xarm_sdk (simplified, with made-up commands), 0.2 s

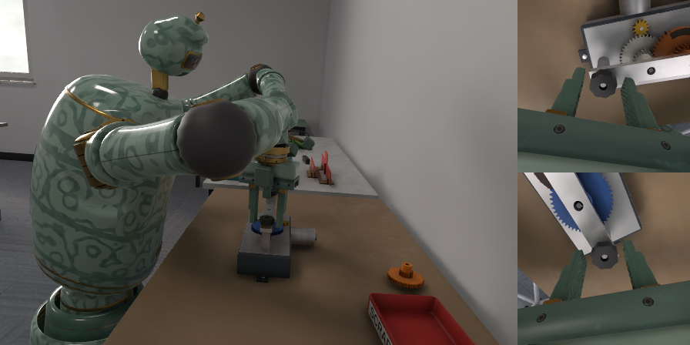R 429 -186 119, -1 0 -100, 94 -34 -1, 43. L 449 17 118, 0 0 -100, -48 -88 0, 44. Base. Camera 392 -892 383, 2 97 -23, 100 -1 5
right.set_servo_cartesian([429.4, -185.9, 119.0, -179.7, 0.0, 70.2])
right.set_gripper_position(335)
left.set_servo_cartesian([449.1, 16.8, 118.3, -179.8, 0.2, -28.8])
left.set_gripper_position(340)
base.move(0.0, 0.0, 0.0)

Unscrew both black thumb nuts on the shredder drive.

right.set_servo_cartesian([429.9, -186.0, 118.4, -179.6, 0.0, 70.2])
right.set_gripper_position(80)
left.set_servo_cartesian([448.9, 16.9, 118.5, -180.2, 0.1, -28.8])
left.set_gripper_position(37)
